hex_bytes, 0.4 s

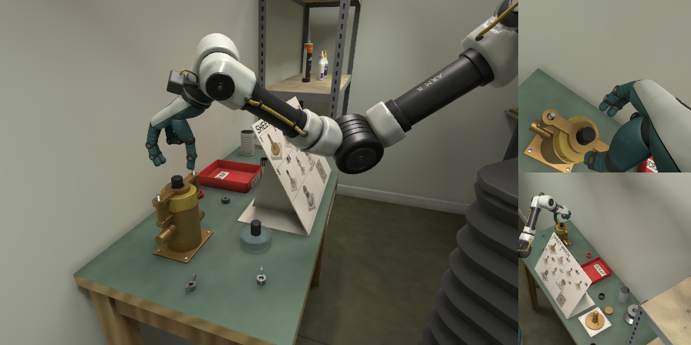R -174 223 546, 0 100 0, -94 1 34, 59, tips 16 10 125, 24 83 125, 7 83 126, -10 40 66, -21 39 59. Base. Camera 434, 0 41 91, 100 -1 0

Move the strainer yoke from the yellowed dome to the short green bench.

8147FD970800800800638800800800800800800800800800800800800800800800800800800
